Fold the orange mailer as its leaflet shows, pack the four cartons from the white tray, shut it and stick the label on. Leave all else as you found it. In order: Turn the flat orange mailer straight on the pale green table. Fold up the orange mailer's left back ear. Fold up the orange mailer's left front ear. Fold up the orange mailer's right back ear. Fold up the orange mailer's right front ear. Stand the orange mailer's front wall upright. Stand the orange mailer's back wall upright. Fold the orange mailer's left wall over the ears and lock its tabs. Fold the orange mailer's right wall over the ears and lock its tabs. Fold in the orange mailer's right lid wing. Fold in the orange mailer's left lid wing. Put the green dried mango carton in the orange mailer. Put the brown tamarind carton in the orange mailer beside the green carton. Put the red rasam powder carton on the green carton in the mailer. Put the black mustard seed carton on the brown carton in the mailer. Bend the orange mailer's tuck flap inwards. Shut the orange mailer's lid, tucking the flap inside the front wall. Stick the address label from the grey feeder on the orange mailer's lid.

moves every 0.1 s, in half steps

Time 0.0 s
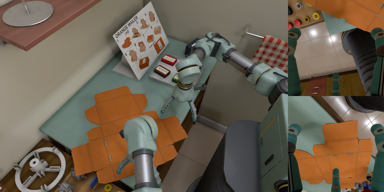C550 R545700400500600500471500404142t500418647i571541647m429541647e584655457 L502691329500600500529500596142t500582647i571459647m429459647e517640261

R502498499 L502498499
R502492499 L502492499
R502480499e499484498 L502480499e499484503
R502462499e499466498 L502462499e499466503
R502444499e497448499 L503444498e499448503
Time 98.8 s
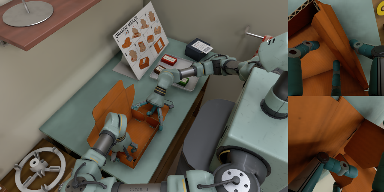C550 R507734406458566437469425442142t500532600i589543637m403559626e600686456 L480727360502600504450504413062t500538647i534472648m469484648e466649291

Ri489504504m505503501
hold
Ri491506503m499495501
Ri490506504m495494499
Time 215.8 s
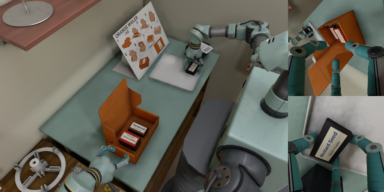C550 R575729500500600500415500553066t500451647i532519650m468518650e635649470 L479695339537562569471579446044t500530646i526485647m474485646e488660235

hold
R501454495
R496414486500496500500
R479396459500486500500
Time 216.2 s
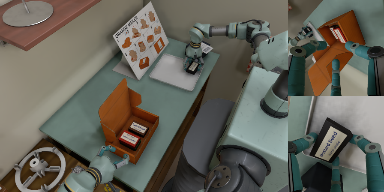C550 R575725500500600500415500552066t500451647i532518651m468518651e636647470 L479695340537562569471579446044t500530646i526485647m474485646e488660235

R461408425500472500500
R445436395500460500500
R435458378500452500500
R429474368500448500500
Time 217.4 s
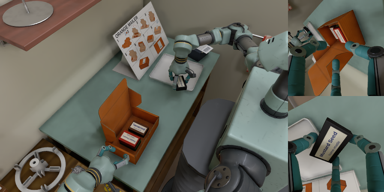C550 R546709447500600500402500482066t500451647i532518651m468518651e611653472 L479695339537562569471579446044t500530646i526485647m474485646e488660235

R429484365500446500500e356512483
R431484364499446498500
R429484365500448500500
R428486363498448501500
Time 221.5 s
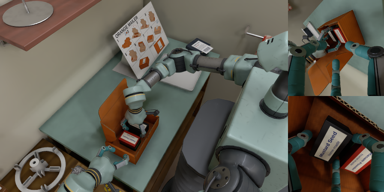C550 R495723389500600500453500412082t500440646i538522647m462522647e544662439 L479695339537561569471579446044t500530646i526485647m474485646e488660235

hold
hold
hold
R504450500
R506412499
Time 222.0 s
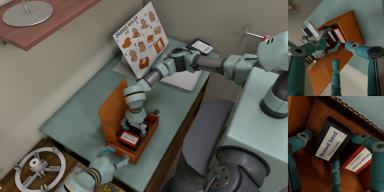C550 R495721389501600500453500412082t500440646i537521647m462522647e544662439 L479695339537561569471579446044t500530646i526485647m474485646e488660235

R506408499
R506438499
hold
hold
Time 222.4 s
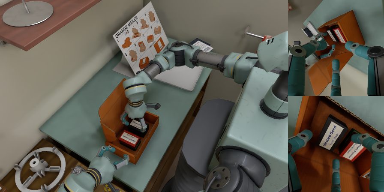C550 R496711388500600500453500412082t500440646i537521647m462522647e543655441 L479695339537561569471579446044t500530646i526485647m474485646e488660235

hold
hold
R502460496501484509500t500508500i496498500m504498499 L506504506498500501500
R505426492500470516500t500516500i489494500m511494499 L507512512495500503500
R504408488500454523500m511494500 L510518517493500504500
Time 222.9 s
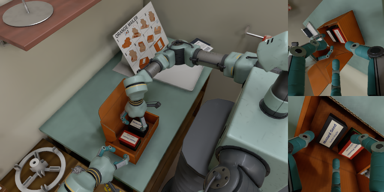C550 R496707388497600500458499409072t500447647i534520647m465520647e543652441 L479696340537562569471578445044t500530646i526485647m474485646e488660235

R505414485501448528500t500512500i489494500m510494500 L511520519493500504500
R505428485500444531500t500512500i495497500m509495500 L511522519493500504500
R502436485500442531500t500512500i495497500m505497500 L511524519493500504500
R502440485500440531500t500512500i496498500m504498500 L512524520493498504500
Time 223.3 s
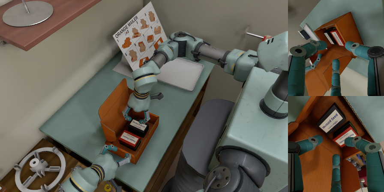C550 R495696386483598498486495401045t500463647i524514647m477514647e544645445 L481700342536565567469576443044t500530646i526485647m474485646e486662238

R502442485500440531500t500512500m502499500 L511524519493498504500
R502444485501440532500t500505498i492495497m508495497 L512522520493498504500
R502444485501440532500t500502500i499499500m501499500 L511522519493500504500
R502444485501440532500t500504499i496497498m504497498 L512522520491500505500
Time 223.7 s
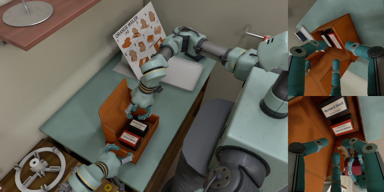C550 R495687383469594490518496402031t500472646i518511645m482511645e548642449 L482704345534568565468573440044t500530646i526485647m474485646e485665241

R501442486500440531500t500511497i489494495m510494495 L511522519491500505500
R501444486500442531500t500501501i502501501m498501501 L511522519491500505500
R501444486500442531500t500499501i505503502m495503502 L511522519492500502500
R501444486501442532500t500496502 L511524519492500502500
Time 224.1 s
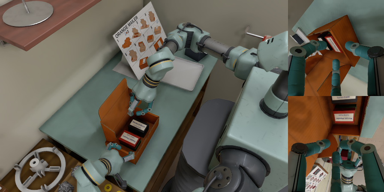C550 R494679380459589479548501412026t500476646i517510645m483510645e552640453 L483708348533572562466570437044t500530646i526485647m474485646e484666244

R501444486501440532500 L511522519493500504500
R499442487501440532500 L508516514
R499442487500440531500
R492438491500440531500
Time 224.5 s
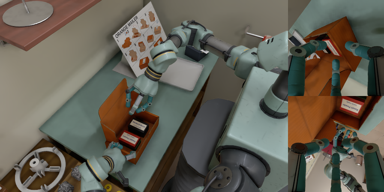C550 R493670378453582466572512431033t500476646i521512646m479512646e556639456 L484711350532574559465567435044t500530646i526485647m474485646e483668247

R482434497500444531500
R453430515501454525500
R422432534500468519500
R399460550
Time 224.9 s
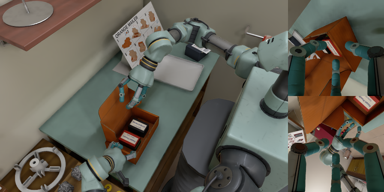C550 R488660378453575454585523452033t500475646i521512646m479512646e557637457 L484711350531574559465567435044t500530646i526485647m474485646e483668247

R393490556
R419508544
R454510528
L503496501
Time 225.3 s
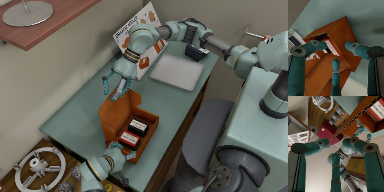C550 R474660385454574451586524455033t500475646i521512646m479512646e554637455 L484711350531574559465567435044t500530646i526485647m474485646e483668247

hold
hold
hold
hold
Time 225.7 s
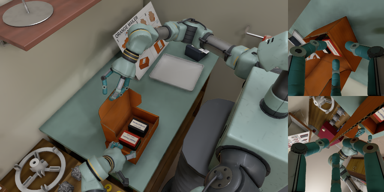C550 R473660386454574452586524455033t500475646i521512646m479512646e554637455 L484711350531574559465567435044t500530646i526485647m474485646e483668247

hold
L504498502
L505498504
hold
hold
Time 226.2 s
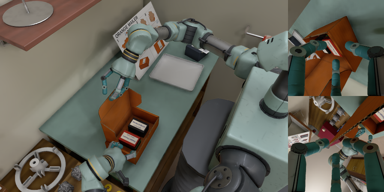C550 R473660386453574452586524455033t500475646i521512646m479512646e554637455 L484711351531574559465567435044t500530646i526485647m474485646e483668247

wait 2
R500504496t500505500i496498500m504498500 L500504500
R496510490 L500510500500498500500
R493516488i496498500 L500516500
R492518486t500505500i496498500m504498500 L500518500
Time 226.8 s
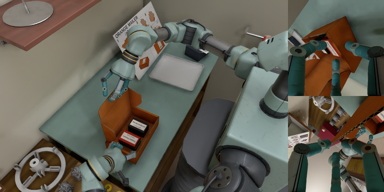C550 R472661385453574452586524455025t500480646i518510646m482510646e553638454 L484713351531574560465567435044t500530646i526485647m474485646e483669247

R491520485499500498500i496498500m504498500 L502518499
R491520485t500504500i496498500 L503516501
R491520485t500505500i496497500m504498500 L503514501
R492518486i496497500m504498500 L502512499
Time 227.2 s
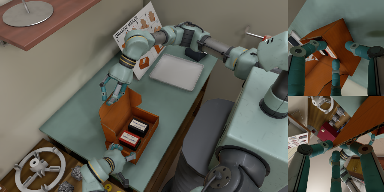C550 R470665383454574451586523455015t500485646i513508647m486508646e551640453 L484715351531574560466567435045t500530646i526484646m474484646e484670247

Rt500505500i496497500m504498500 L502512499
Rt500501500i496497500m504498500 L502514499m501502500
Rt500499500i496497500m504497500 L502518499
R500500500i495497500m504497500 L503520498i499504500m501504500
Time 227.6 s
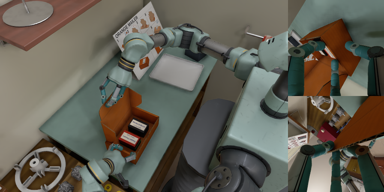C550 R470666381454574451586523454008t500487647i509506647m490506647e550641452 L483716350531573560466568435047t500530646i527481646m474481647e484671247

Ri495496499m504497500 Li499506500m500506500
Ri495497499m504498500 L504518500496500500500i498507500m500507500
Rt500505498i495496497m504498498 Li498508500m501508500
Rt500513494i485491489m514492490 Li498509500
